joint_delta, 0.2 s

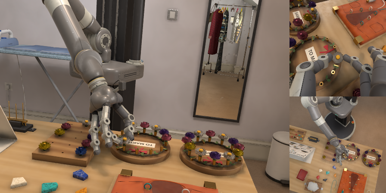R joints 6 47 50 119 56 -1 -24, 462 456 73, 10 66 -74, 99 -13 2, 29, tips 0 -27 176, 30 95 176, 0 25 178, -30 96 176. Torso joints 706. Camera 1175 916 453, -84 -47 -28, -50 86 8

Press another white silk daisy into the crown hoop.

R502506503500499495500485t500510497i500501500m500484494r500500500
